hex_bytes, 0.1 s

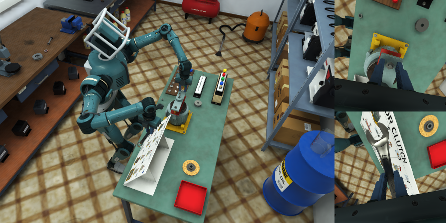R -52 1050 761, 0 100 0, 88 0 -48, 17. L 156 1148 1194, 0 100 0, 97 0 -23, 26. Base. Camera 2150, 3 76 65, 100 -4 0

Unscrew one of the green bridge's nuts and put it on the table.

800800800800800800FFF8008008007FC7FDA68C33800800800
